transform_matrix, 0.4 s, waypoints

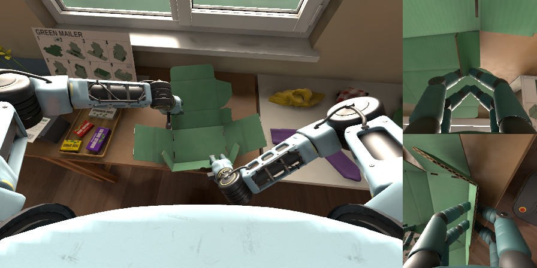R 313 -59 824, 56 13 -82, -80 -17 -57, 0, tips 19 -4 130, 19 9 130, -19 7 131, -19 -6 128. L 536 116 877, 45 -1 -89, 0 100 -1, 0, tips 18 5 130, 19 -9 132, -19 -4 130, -19 7 130. Base. Head 0 62. Camera 118 0 1443, 47 0 -88, 0 -100 0
right matrix: 0.210 -0.804 0.556 0.313 -0.978 -0.167 0.127 -0.059 -0.009 -0.570 -0.821 0.824; gripper: 0.000; thumb: 0.019 -0.004 0.130; index: 0.019 0.009 0.130; middle: -0.019 0.007 0.131; ring: -0.019 -0.006 0.128
left matrix: -0.894 0.002 0.449 0.536 -0.004 1.000 -0.011 0.116 -0.449 -0.012 -0.893 0.877; gripper: 0.000; thumb: 0.018 0.005 0.130; index: 0.019 -0.009 0.132; middle: -0.019 -0.004 0.130; ring: -0.019 0.007 0.130
base: 0.000 0.000 0.000
head: 0.002 1.082

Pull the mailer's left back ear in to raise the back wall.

right matrix: 0.209 -0.803 0.559 0.316 -0.978 -0.170 0.122 -0.057 -0.003 -0.572 -0.821 0.822; thumb: 0.019 0.003 0.127; index: 0.019 -0.015 0.115; middle: -0.018 -0.009 0.123; ring: -0.018 0.014 0.116
left matrix: -0.826 -0.002 0.564 0.483 -0.001 1.000 0.002 0.112 -0.564 0.002 -0.826 0.872; thumb: 0.019 -0.008 0.124; index: 0.019 0.013 0.119; middle: -0.019 0.017 0.118; ring: -0.019 -0.014 0.119
head: 0.000 1.081
